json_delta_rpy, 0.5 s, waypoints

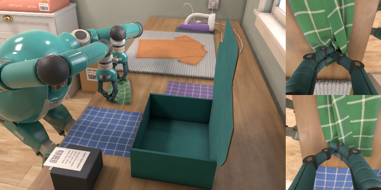R 408 24 778, 2 2 -100, 93 36 2, 0, tips 0 -4 145, 12 -2 145, -12 7 147. L 364 206 780, 0 0 -100, -98 -21 0, 0, tips 0 6 147, 12 -6 148, -12 -6 148. Base. Camera 953 -783 1382, -36 77 -53, 91 42 0

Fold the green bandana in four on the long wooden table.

{"right": {"position": {"x": 0.1, "y": -0.6, "z": -2.0}, "rotation": {"roll": -0.1, "pitch": 0.2, "yaw": -0.1}, "thumb": {"thumb_x": 0.0, "thumb_y": 30.1, "thumb_z": -21.3}, "index": {"index_x": 0.0, "index_y": -19.3, "index_z": -12.3}, "middle": {"middle_x": 0.0, "middle_y": -25.6, "middle_z": -14.9}}, "left": {"position": {"x": 2.6, "y": 1.2, "z": 9.8}, "rotation": {"roll": 0.2, "pitch": -0.4, "yaw": 0.1}, "thumb": {"thumb_x": 0.0, "thumb_y": -32.6, "thumb_z": -22.6}, "index": {"index_x": 0.0, "index_y": 27.3, "index_z": -15.7}, "middle": {"middle_x": 0.0, "middle_y": 25.3, "middle_z": -15.3}}}
